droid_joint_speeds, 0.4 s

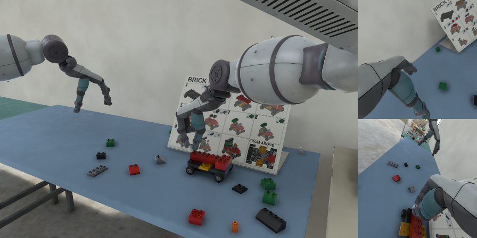R joints 74 47 -87 107 79 -43 -25, 561 -51 101, 0 0 -100, 18 98 0, 2, tips 21 41 153, 24 71 155, 9 56 78. L joints 9 58 -4 120 42 -64 24, 558 403 163, -1 1 -100, -99 10 1, 119, tips 21 14 152, 30 -130 154, 6 -130 154. Torso joints 534. Base. Camera -119 -468 447, 79 53 -31, 56 -83 -1

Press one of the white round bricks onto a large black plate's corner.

[-0.01, 0.00, 0.00, -0.01, 0.00, 0.01, -0.01, 1.00, 0.000, 0.000, 0.000, 0.000, 0.000, 0.000, 0.000, 0.000, 0.000, 0.00, 0.00, 0.00, 0.00, 0.00, 0.00, 0.00, 0.00, 0.000, 0.000, 0.000, 0.000, 0.000, 0.000, 0.000, 0.000, 0.000, 0.000, 0.000, 0.000, 0.000]
